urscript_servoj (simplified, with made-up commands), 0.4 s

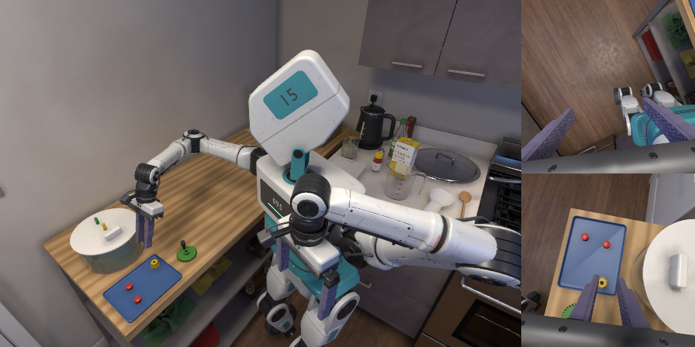R joints 95 62 -86 105 -92 80 21, 519 -286 134, 30 12 -95, 38 -93 1, 33. L joints 1 129 42 117 -35 100 -132, 265 262 342, 0 0 -100, 0 -100 0, 128. Torso joints 378. Base. Camera 536 549 919, -42 -70 -57, -85 53 -2
right: servoj([1.6657, 1.0814, -1.5077, 1.8324, -1.6115, 1.3999, 0.3712])
right: rq_move(188)
left: servoj([0.0146, 2.2591, 0.7368, 2.0435, -0.6076, 1.7538, -2.3014])
left: rq_move(0)
set_torso([0.378])
set_base([0.000, 0.000, 0.0000])

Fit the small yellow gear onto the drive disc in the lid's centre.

right: servoj([1.6067, 1.1119, -1.6001, 1.9024, -1.6963, 1.2499, 0.4182])
left: servoj([0.0173, 2.2668, 0.7429, 2.0255, -0.5997, 1.7678, -2.3067])
set_torso([0.371])
set_base([0.000, 0.000, -0.0003])
